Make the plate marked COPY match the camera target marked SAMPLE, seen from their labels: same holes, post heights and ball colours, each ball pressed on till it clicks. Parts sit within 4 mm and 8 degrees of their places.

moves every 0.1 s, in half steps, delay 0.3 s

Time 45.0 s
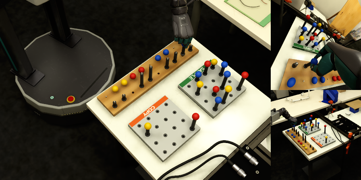C558 R547778481500600500527500404003t516532621i516566623m507533571r492529564l483531557e512725514

R490440455t501513496i502486497
R484444426t501513496i502489498
R480464406t501512496i502491498
R477484396i501491498
R477500391t501511496i501492498
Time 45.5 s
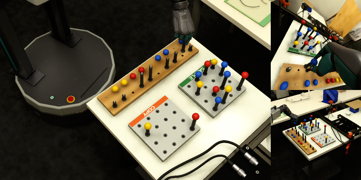C558 R545766475500600500527500404004t515530622i515565623m507533570r492529564l483531557e511716511

R477506391
R476512394
R478514393t500509497
R478514393
R475512393
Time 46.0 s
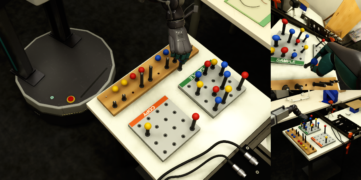C558 R539764448499600501527501404004t516531621i516567623m507533570r492529564l483531557e508712488

R476512394
R476514394
R478514393t501509498i501491499
R478514393
R477514396
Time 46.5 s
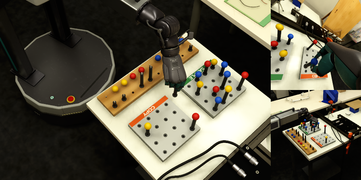C558 R533767419499600501527501404004t515531621i516567623m507533570r492529564l483531557e504715462

R477514396
R476514394
R477514396
R480516406
R484516418
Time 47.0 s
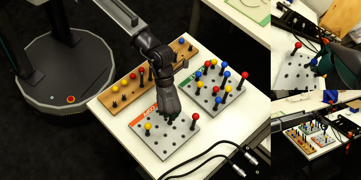C558 R527771391499600501527501404004t516530622i516566623m507533570r492529564l483531557e500718436

R488514442
R493512466
R497508485
R499506496
R501504502
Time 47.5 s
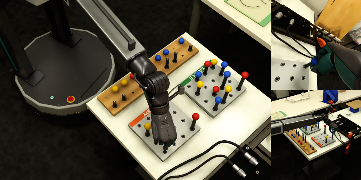C558 R522775370500600501527501404004t516530622i516566623m507533570r492529564l483531557e497722415

R501504502
hold
hold
hold
hold
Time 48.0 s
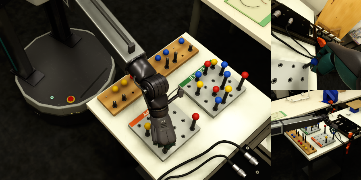C558 R522777369500600500527500404004t516530622i516566623m507533570r492529564l483531557e496724413

hold
hold
R501498502
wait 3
R500502500
R501504502
R501508502
R500512500t502510497
hold
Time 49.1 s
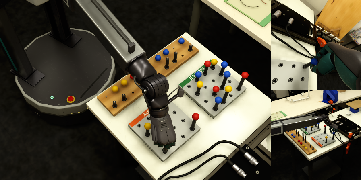C558 R522777369500600500527500404004t516530622i516566623m507533570r492529564l483531557e496724414

hold
hold
hold
R501510502t500505498i500496499
R501518502t499500500i500501500r500500501
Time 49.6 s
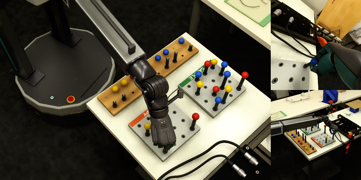C558 R522779369500600500527500404005t517530622i516566623m507533570r492529564l483531557e496726414

Rt500499500r500500501
Ri500501500r500500499
Rt500499500i500501500r500500499
Rt500499500i500501500
R500488500t500495500i500505500m500500501r500500501l500500501
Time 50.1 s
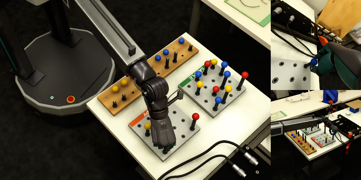C558 R522781369500600500527500404007t516528622i516568623m507533570r492529565l483531557e496728414

R499474506t500492500i500508500m500502505r500500505l499501504
R493462525500504500500t499493500i499506500m500501510r499499506l499500506
R483460549500506500500m500500509r499501508l500500509
R473466573500508500500m500501509r499502508l500501507
R466472590500512500500m499502507
R465480599500512500500l500501502
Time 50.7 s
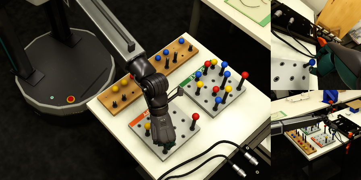C558 R522776371500600500526500403018t516521622i515574623m507534575r492529569l482532560e496723416

R464486602500512500500r500501502l500500504
R464490602501512502500m500501502
R464492602501512502500
R465494599501512502500
R464498602503512500500
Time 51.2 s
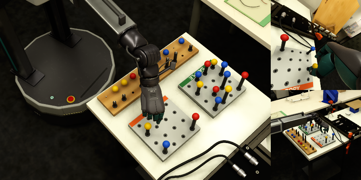C558 R513769395501600499517499401021t515520622i515575623m506536585r491531577l482532568e488717440

R464502602503512500500
R466506600501512502500
R465514599501512502500
R466524598503512500500
R467542592503512500500
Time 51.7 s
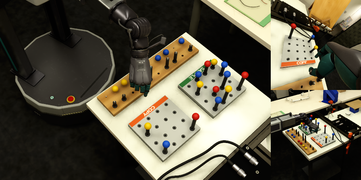C558 R503767422501600499506499400021t515520622i515575623m506536587r491532578l482532570e480716467

R470556582501510502500
R480568561501508502500
R488572538
R494558516503502500500
R499538506
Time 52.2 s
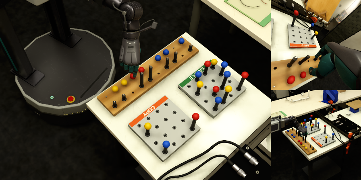C558 R494776447501600499495499400021t515520622i515575623m506536587r491532578l482532570e473722491

R500522500
R500512500
R502506499
hold
hold
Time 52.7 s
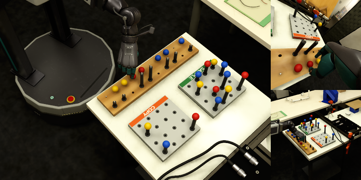C558 R492789453500600500493500400021t515520622i515575623m506536587r491532578l482532570e472733495

hold
R499520498t500504500i500494500
R499536498t500508500i501490500
R502534499t500511500
R502522499t500507499i501493499
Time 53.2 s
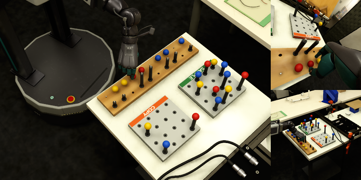C558 R493790453500600500493500400021t515520622i515575623m506536587r491532578l482532570e472733495

Rt499504499i500495499
R500504497t500502499m500500499
Rt500505498i500493499m500498496r500499496l501500497
Rt501506498i501494499l501499496
Rm500498496r500499496
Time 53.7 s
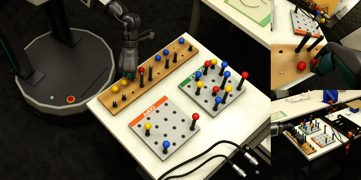C558 R492796453500600500493500400008t515528622i515565623m506536587r491532578l482532570e472739495

Rm500498496r500499496l501499496
Rm501498496r500499496l501500496
R500500500m501499496r500499496l501500497
R500494500m500500497r500499496l501500498
R500486497
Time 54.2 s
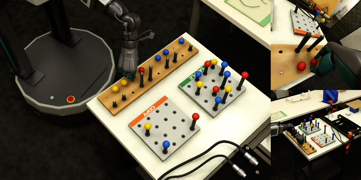C558 R492796453500600500493500400006t515528622i516564623m506533581r492530573l483531565e472739495

R498474487500496500500m500500497r500500497
R491464474500492500500
R485464454500484500500
R479468436500476500500
R475474427500472500500
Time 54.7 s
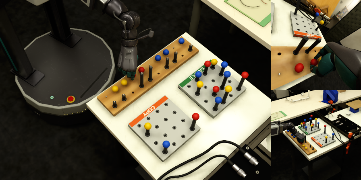C558 R492792451500600500495500400006t515528622i516564623m507533577r492529570l483531561e471736494

R477478426498472501500
R479484432498474501500
R480488441500478500500
R485498459500486500500
R493508476500492500500
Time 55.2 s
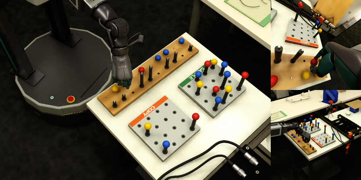C558 R486784434500600500517500402006t515528622i516564623m507533575r492529569l483531561e463729480

R497512490
R500508497
R502504499497500500500
R502504499
R500502500500500500500
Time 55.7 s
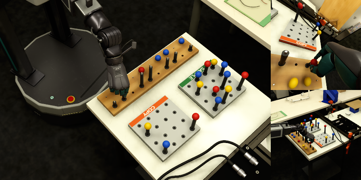C558 R484785426500600500527501404006t515528622i516564623m507533575r492529569l483531561e458729471

hold
hold
hold
R500506497
R502510496
R500512497
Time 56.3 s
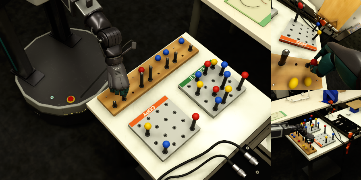C558 R484785426500600500527500404006t515528622i516564623m507533575r492529569l483531561e458730471

R502512499
hold
hold
hold
R500502500t502514496i502487497m500500501
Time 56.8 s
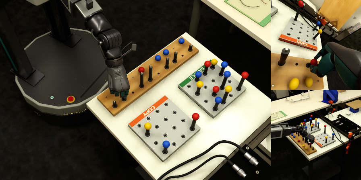C558 R484788426500600500527500404006t515528622i516564623m507533575r492529569l483531561e458732471

R499504498t503525491i504476492r500500498
R500506497t504532486i506467487m500500498r500500497l501500499
R502508499t504532485m500500496r500499496l501500498
R502512499t504533485m500499496l501500497
R500514500t504532485m500500496r500500496
R500518500t504531486
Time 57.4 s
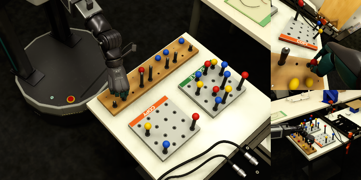C558 R484788426500600500527500404004t515529622i516563622m507533575r492529568l483531560e458733471

R500520497
R500520497
R500516497
R500500497
R499484498
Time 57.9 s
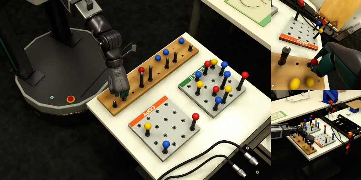C558 R484789426500600499527499404004t515530621i516563622m507533571r493529565l483531557e458734471

R500480500
R500486500
hold
hold
hold
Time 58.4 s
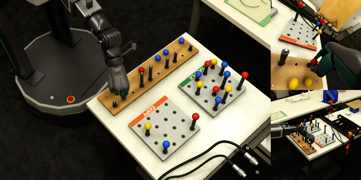C558 R484786426500600500527500404004t515529621i516563622m507533571r493529565l483531557e458731471

hold
R502492499t503525489i505474491r499500497l500500499
R503484498t502521492i503479493
R512474489t502517494i503482495
R523466477500498500500t501515495i502485496r500500499
R542472455t501513496i502487497l501500501
R561482437500496500500t501511497i502488498
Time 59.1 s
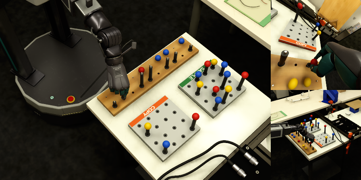C558 R484784426500600500527500404004t515529621i515564622m507533571r492529564l483531556e458729471

R571492427500494500500t501511497i501489498
R573498426t501510497i501489498
R572504429500496500500t501510497i501491498
R572508429499496498500i501492498
R571510430499496498500t501510497
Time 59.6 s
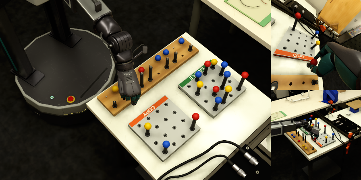C558 R496778413499600500530500405005t515528622i516564622m507533570r492529564l483531556e469725458

R569510429499494498500
R564512435
R555514443499496498500t501509498
R538514461
R521514478
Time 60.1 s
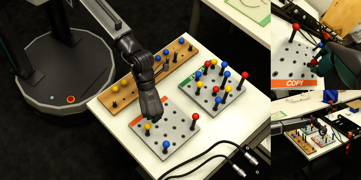C558 R515780394499600500534501406005t515528622i515564622m507533570r492529564l483531556e487726438

R509512491i501492499
R502510499
hold
R500502500
hold
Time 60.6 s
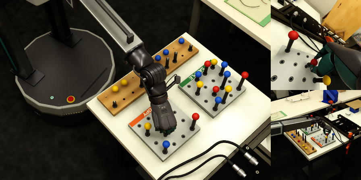C558 R524783385500600500535500406005t515528622i515565622m507533570r492529564l483531556e495730428

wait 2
R500502500
R501504502
R501510502
R500512500
R500508500
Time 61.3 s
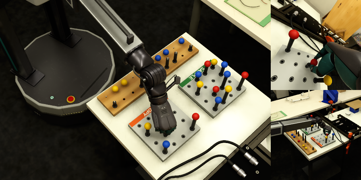C558 R524784385500600500535500406005t515528622i515564623m507533570r492529564l483531556e495731429

hold
hold
hold
R500510500t501505499i501496500
R500518500t500499500i500499500r500500499l500500499
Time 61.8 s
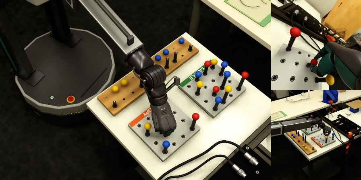C558 R524786386500600500535500406005t515528622i515564623m507533570r492529564l483531556e495732429

R500514500i500501500r500500501l500500501
Rr499500500l500500501
Rt500500499i500501500r499500500l500500501
R500498500t500499500i500502500r500500499
R500488500t500495500i499506500m500500501r501500500
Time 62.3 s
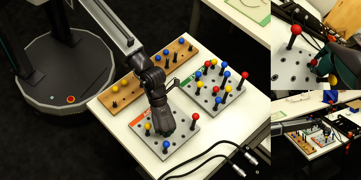C558 R524789386500600500535500406008t515527622i515565623m507533570r492529564l483531556e495734429

R500476503t500492500i499510500m500502505r500501505l500501504
R498464521t500494500i500508500m500501510l500500506
R500458544t500497500i500504500m500500509r499503507l500501510
R499466572m499501509r499501508l500500505
R496480591m499502507r499501507l501500506
R495490599r500500505l500500505
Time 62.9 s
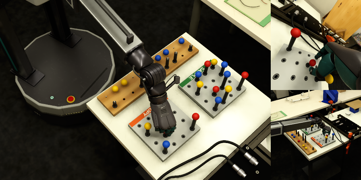C558 R524784388500600500535500406019t515520622i515574623m507534575r492529568l482531560e494730431

R496496601r500501503
R496502601m500501502l500501502
R496504601l500501501
R496504601l500501501
R496502601
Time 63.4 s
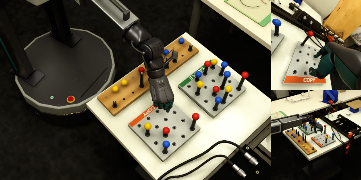C558 R523779411500600499535499406021t515519622i515575623m506536586r491531578l482531569e492726453

R496502601
R497504600
R497504600
R497504600
R496510601
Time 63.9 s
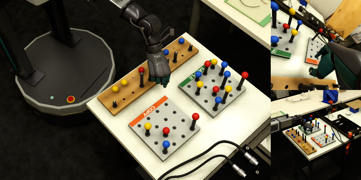C558 R521779439500600499535499406021t515519622i515575623m506536587r491532578l482532570e489726478

R496516598
R496526584
R499532567
R499534540
R500530517
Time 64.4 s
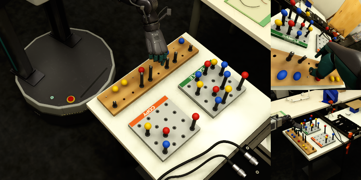C558 R520781466500600499535499406021t515519622i515575623m506536587r491532578l482532570e486727503

R500520503
R502510499
R500506497501500502500
hold
hold
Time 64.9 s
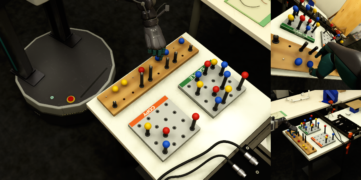C558 R520789476500600500535500406021t515519622i515575623m506536587r491532578l482532570e485733511

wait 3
R500500497
hold
hold
R500518497t500502500i500495500
R500534497t500505500i500492500
R499534498t500508500i500492500
R500522500t500510500i501492499
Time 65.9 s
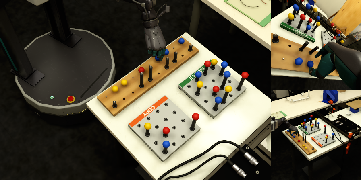C558 R520789476499600500535500406021t515519622i515575623m506536587r491532578l482532570e485733511

Rt500504500i500498500
Rt501503499i501494499m500499498r500499498l501500499
R500502497i501493499m500498496r500499496l501499497
Rt501503499i501492499m500498496l501499496
Rt500504499i501494499m500498496r500499496l501499496
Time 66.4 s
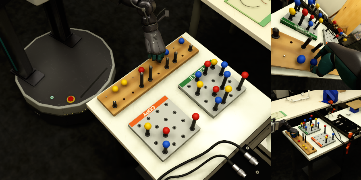C558 R519796476499600500535500406008t515528622i515566623m506536587r491532578l482532570e485738510

Rm500498496r500499496l501500496
Rt500506498i500496499m500498496r500499496
R500500500m500499496r500499496l501500497
R500492500r500499496
R500482497
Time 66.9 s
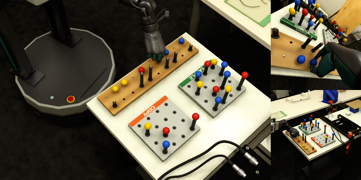C558 R519796476499600500535500406007t515526622i516563622m506534582r492530574l483531565e485739510

R500462493m500500498r500500497
R496446483
R487432465
R481428445
R476432429
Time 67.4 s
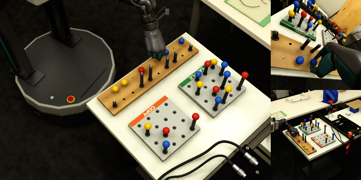C558 R519792476499600500535500406006t515527621i516564622m506533578r492529570l483531561e485735510

R476442421
R475454424
R476464431
R484482450
R491498470
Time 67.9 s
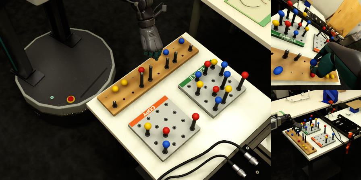C558 R514774461500600500535500406006t515527621i516564622m506533576r492529569l483531561e481721498

R497504485
R499506496
R502506499
hold
hold
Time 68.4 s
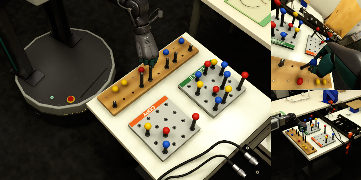C558 R510770450499600500535500406006t515527621i516564622m506533576r492529569l483531561e478717489

R499502498
hold
hold
R502502499
R503506498
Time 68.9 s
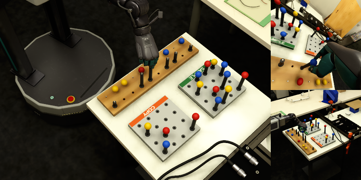C558 R510770450499600500535500406006t515527621i516564622m506533576r492529569l483531561e478718489

R500510497
R500512497
hold
hold
R500500500
hold
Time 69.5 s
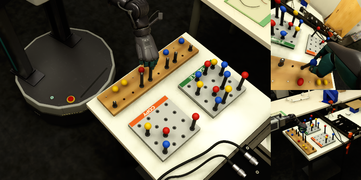C558 R511772449499600500535500406006t515527621i516564622m506533576r492529569l483531561e478719489

Rt501508498i501492498
R500504497t502518494i503482495
Rt503529488i505470489m500500498r500500497
R500506497t504532486i506468487m500500497r500500496l501500498
R500508500m501500496
R500510500t504533485i505467486m501500496r500500496l500500498
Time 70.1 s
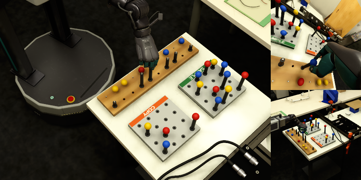C558 R511773449499600500535500406005t515527621i516563622m506533576r492529569l483531561e478720489

R500514500r500500496l500500498
R500516497m500500498
R500518497t505531487
R502518499
R502516499
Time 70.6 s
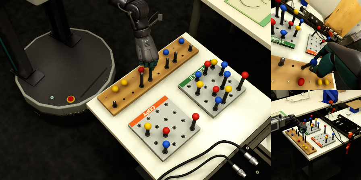C558 R510774450500600500535500406004t515529621i516563622m507533571r492529565l483531557e478721489

R502500499
R499482498
R499480498t504531486m500500499
R500486500
R502496499
